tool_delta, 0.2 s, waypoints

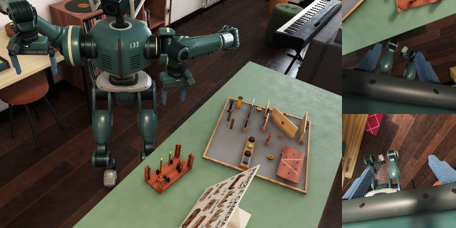R -430 582 867, 0 100 0, -100 0 -10, 110. L 57 697 892, -1 100 0, -94 -1 -35, 66. Base. Camera 976, 5 65 76, 100 -7 0

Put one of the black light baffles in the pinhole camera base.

R500500500500500500500 L495449516501499489500 B500500500
